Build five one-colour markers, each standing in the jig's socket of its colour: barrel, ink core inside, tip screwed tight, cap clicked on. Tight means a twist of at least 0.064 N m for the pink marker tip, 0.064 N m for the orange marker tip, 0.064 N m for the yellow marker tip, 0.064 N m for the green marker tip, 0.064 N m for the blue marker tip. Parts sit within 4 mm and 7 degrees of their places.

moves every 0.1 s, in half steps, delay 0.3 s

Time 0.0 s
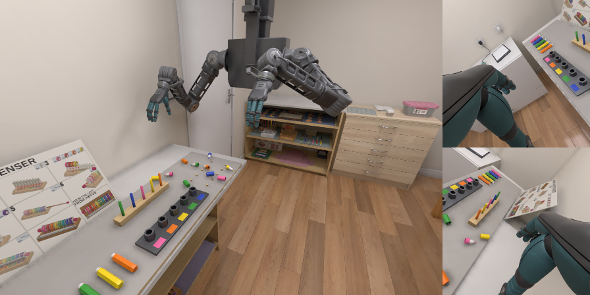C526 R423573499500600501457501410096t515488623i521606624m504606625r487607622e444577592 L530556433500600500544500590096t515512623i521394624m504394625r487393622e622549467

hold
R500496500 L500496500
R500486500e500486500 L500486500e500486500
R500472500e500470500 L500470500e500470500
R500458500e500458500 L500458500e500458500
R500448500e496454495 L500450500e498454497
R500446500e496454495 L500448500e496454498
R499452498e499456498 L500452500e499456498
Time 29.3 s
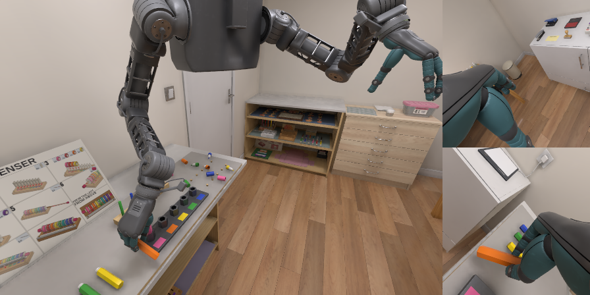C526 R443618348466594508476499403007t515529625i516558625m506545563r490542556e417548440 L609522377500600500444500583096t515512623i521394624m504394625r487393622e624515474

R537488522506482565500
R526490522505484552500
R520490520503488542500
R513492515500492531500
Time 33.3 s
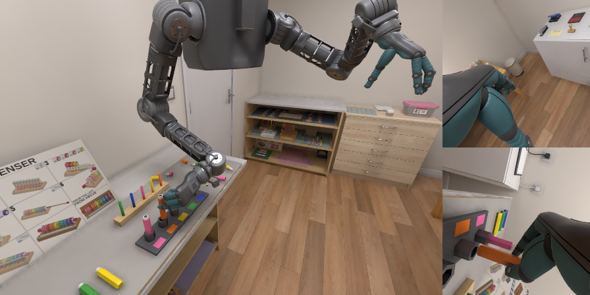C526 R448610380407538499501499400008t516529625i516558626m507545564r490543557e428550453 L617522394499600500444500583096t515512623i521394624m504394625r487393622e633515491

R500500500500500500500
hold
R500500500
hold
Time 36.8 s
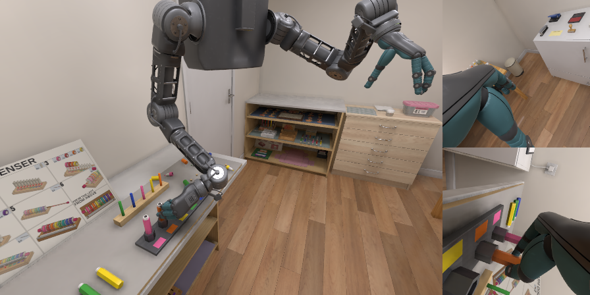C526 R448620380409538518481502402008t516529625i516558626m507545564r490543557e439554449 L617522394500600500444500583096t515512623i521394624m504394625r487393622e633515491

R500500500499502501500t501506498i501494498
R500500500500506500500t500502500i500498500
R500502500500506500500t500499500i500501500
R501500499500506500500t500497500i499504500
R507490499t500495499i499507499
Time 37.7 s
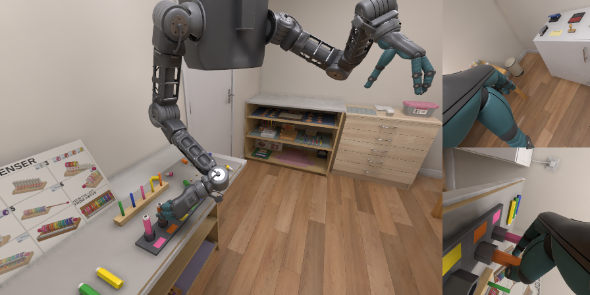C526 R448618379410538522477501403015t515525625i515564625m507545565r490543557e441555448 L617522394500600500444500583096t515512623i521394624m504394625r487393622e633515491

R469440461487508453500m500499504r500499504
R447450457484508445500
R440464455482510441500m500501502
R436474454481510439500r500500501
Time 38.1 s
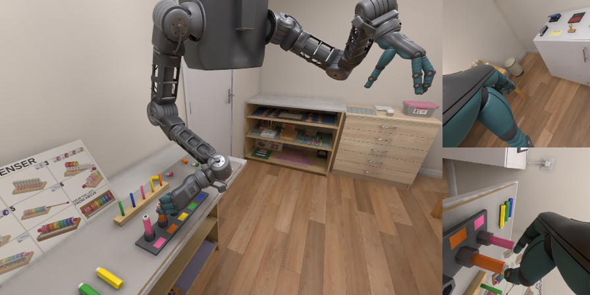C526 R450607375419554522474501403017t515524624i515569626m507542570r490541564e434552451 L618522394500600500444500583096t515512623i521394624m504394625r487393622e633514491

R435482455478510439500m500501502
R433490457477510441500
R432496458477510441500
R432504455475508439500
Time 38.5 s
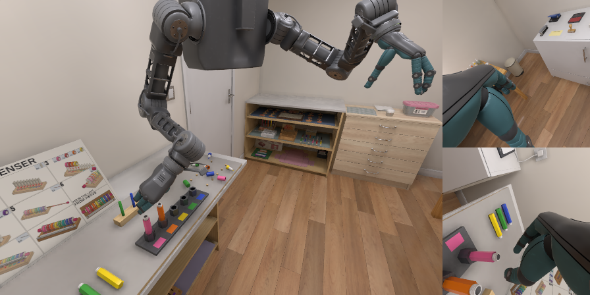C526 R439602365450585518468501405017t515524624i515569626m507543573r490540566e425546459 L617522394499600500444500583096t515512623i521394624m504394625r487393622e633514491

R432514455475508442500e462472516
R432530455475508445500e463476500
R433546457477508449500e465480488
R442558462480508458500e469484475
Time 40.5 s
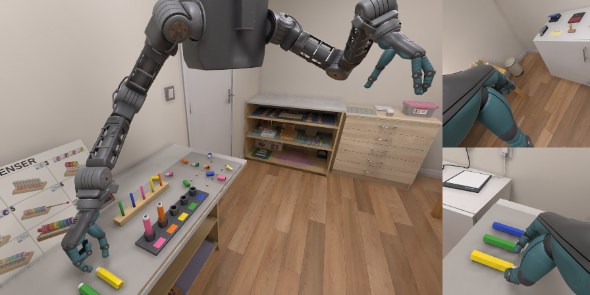C526 R415628340534593484456500410017t515524624i515569626m507543574r490540566e411540448 L617522394500600500444500583096t515512623i521394624m504394625r487393622e633515491

R500522497
R499512499
R500504500
hold
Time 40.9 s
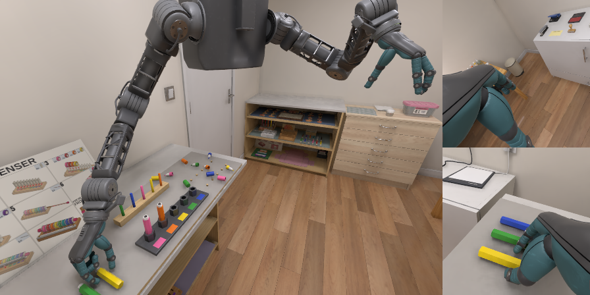C526 R417635338534593484456500410017t515524624i515569626m507543574r490540566e414543444 L617522394500600500444500583096t515512623i521394624m504394625r487393622e633514491

hold
hold
R500502500
R500504500
R500500500t499501500
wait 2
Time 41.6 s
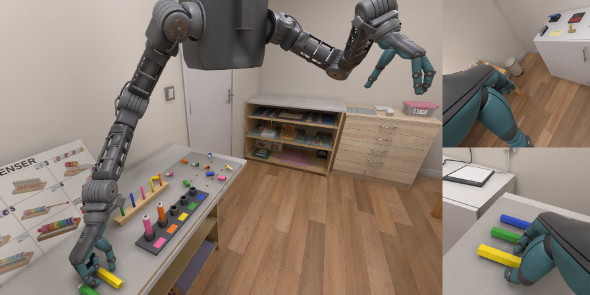C526 R417635338534593484456500410017t516524624i515569626m507543574r490540566e414543444 L617522394499600500444500583096t515512623i521394624m504394625r487393622e633514491

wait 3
Rt500504500i500496500
Rt500505500i500494500
Rt500506500i500494500
Rt499506500i500494500
Rt499506500i500494500
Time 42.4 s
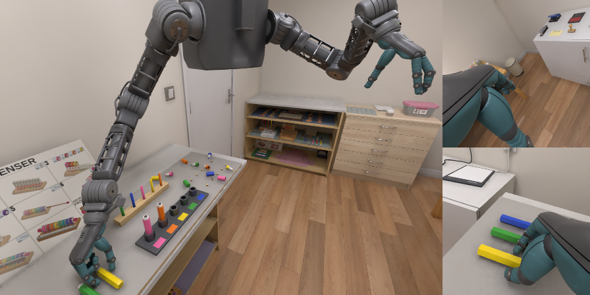C526 R417635338534593484456500410013t515526625i515566626m507543574r490540566e414543444 L617522394500600500444500583096t515512623i521394624m504394625r487393622e633514491

Rt500507500i501493500
Rt500507498i501494498
Rt501513496i502489496m500500498r500500497
Rt501519493i503484493m500500497
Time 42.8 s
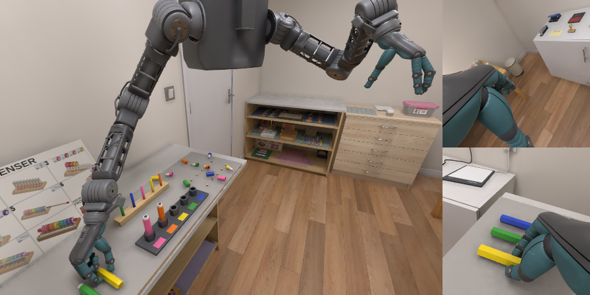C526 R417635338534593484456500410009t515529626i515561627m507543574r490540566e414543444 L617522394500600500444500583096t515512623i521394624m504394625r487393622e633514491

R500486500m500500497r500500497
R503468500500498503500i502486495m500500497r500500497
R517448505504496510500t502512497i501491498m500500497
R537436514509494517500t502509498i500493499m500500497r500500497
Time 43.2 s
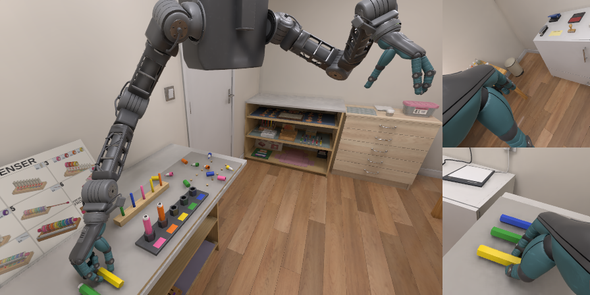C526 R417634338534593484456500410006t515531625i516559625m507543571r490540563e414543444 L617522394500600500444500583096t515512623i521394624m504394625r487393622e633515491

R561440526514492531500t502510498i501492498m500500497r500501497
R577454536520490545500t502511497i501489496m500500497e558526538
R591468542523490554500t502513497i502488496m500500497r500501497e534516517
R591472544520488556500t502515495i502487495m500500497e510506498
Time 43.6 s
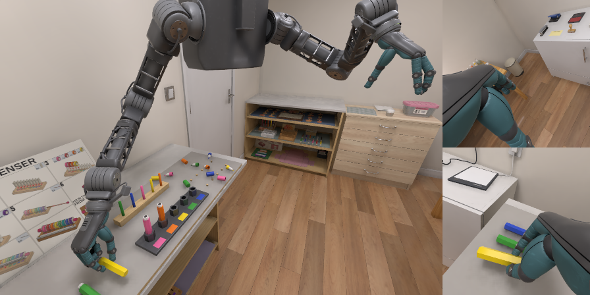C526 R423623341522597490460500408006t515531625i516560626m507544568r490541560e420545453 L617522394499600500444500583096t515512623i521394624m504394625r487393622e633514491

R585476550519486558500t502517495i502486495r500501498e515510493
R584478554520486559500t503518494i503485494m500501498e525514486
R581480557520488559500r500501499e528518477
R574480559518488559500e524516467
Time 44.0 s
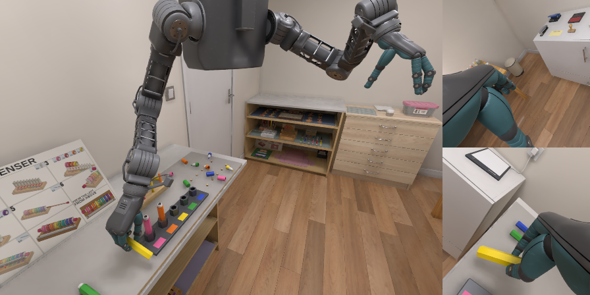C526 R440617351484599505468500405006t515531625i516559625m507544564r490542557e425548455 L617522394499600500444500583096t515512623i521394624m504394625r487393622e633515491

R570482566518486559500e531518471
R567482569516486561500
R559482577515488559500
R546482584510488558500
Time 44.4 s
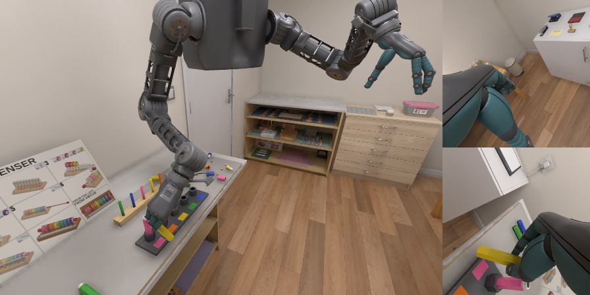C526 R454612363444582513477500403006t515531625i517559625m507545563r490543556e431551450 L617522394500600500444500583096t515512623i521394624m504394625r487393622e633514491

R523486590509490551500
R502494592507492544500
R480506578506494531500e495492537
R464518560503496520500t503513496i501488496
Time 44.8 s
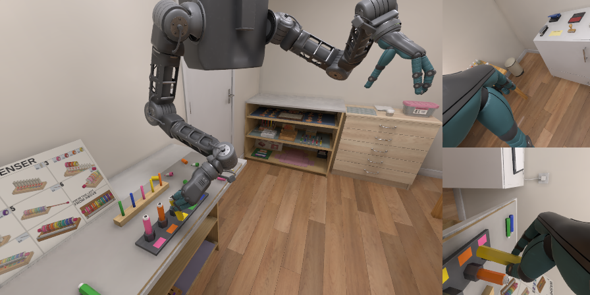C526 R463607380416553512486500401006t516531625i517559625m507545563r490543556e438554451 L617522394500600500444500583096t515512623i521394624m504394625r487393622e633515491

R462522539502498510500t502509498i500493498
R469520523501500504500
R482512510m500500501r500500501
hold
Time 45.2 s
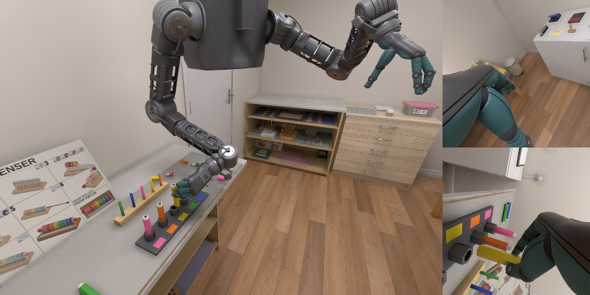C526 R457609393408538510489500401006t516531625i516560625m507545563r490543556e435552457 L617522394499600500444500583096t515512623i521394624m504394625r487393622e633515491

hold
hold
hold
hold
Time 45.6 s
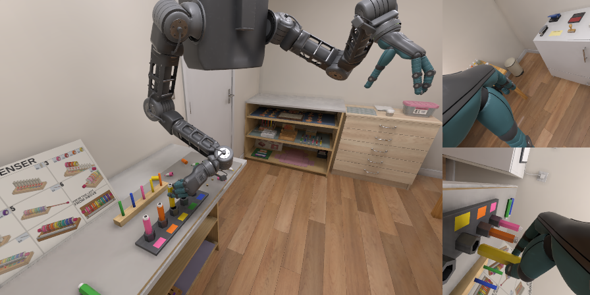C526 R454610395408537510489500401007t516531625i516560625m507545564r490543557e434551458 L617522394500600500444500583096t515512623i521394624m504394625r487393622e633515491

R501502499501504501500
R503502497501508501500
R504504496503512500500
R503506497504512501500
R501510499
R500510497
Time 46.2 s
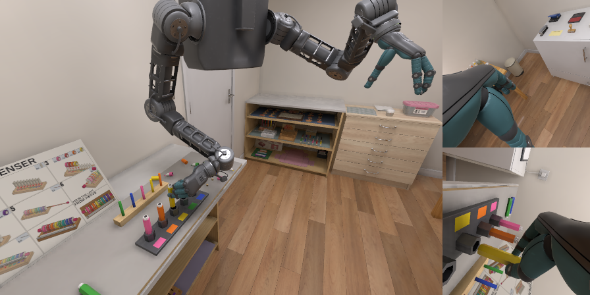C526 R455611394408537514485501401007t516531625i516560625m507545564r490543557e436552457 L617522394500600500444500583096t515512623i521394624m504394625r487393622e633515491

R499512499500502500500
R500512500
R500512500
R499512501
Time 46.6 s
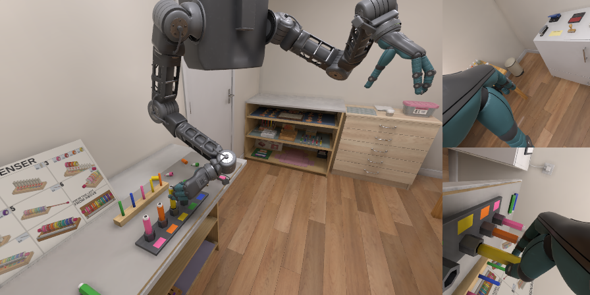C526 R455613394409536519481503402007t516531625i516560625m507545564r490543557e439553456 L617522394500600500444500583096t515512623i521394624m504394625r487393622e633515491

R500512500
R501512499
R500512500
R500512500
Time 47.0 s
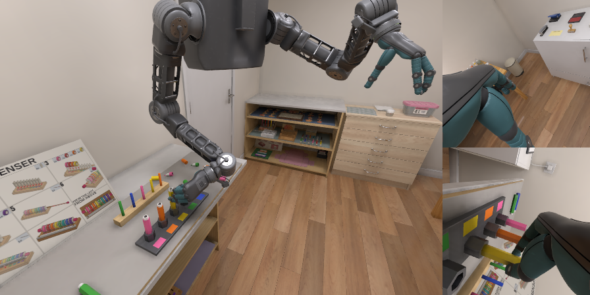C526 R455615394409536520480503402007t516531625i516560625m507545564r490543557e440553456 L617522394500600500444500583096t515512623i521394624m504394625r487393622e633515491

R500512500
R500512500
R500512500
R500510500
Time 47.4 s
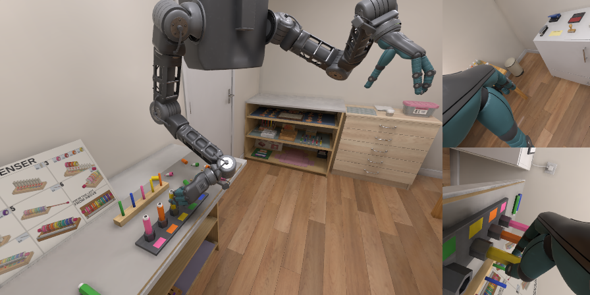C526 R455618394409536519480503402007t516531625i516560625m507545564r490543557e441554455 L617522394500600500444500583096t515512623i521394624m504394625r487393622e633515491

hold
hold
Rt501511497i501491498
Rt502513496i502489497
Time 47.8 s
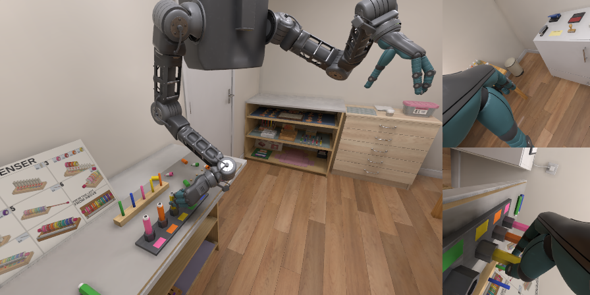C526 R455620394409536520480503402007t516531625i516560625m507545564r490543557e442554455 L617522394500600500444500583096t515512623i521394624m504394625r487393622e633515491

Rt501506498i501494498
R500500500500504500500t500499500i500500499
Rt500497500i499502499
R500500500500506500500t500496500i499504500
